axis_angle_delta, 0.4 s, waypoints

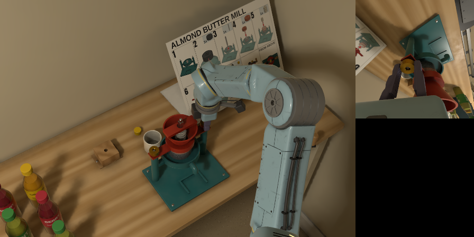R 510 -180 967, 0 -1 -100, -94 35 0, 27. Base. Camera -136 358 2062, 51 -35 -79, -55 -83 1

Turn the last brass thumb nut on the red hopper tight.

position: 0.9 0.8 0.0; rotation: 0.00 -0.01 -1.00 51.3; gripper: 0.0
base: 0.0 0.0 0.0
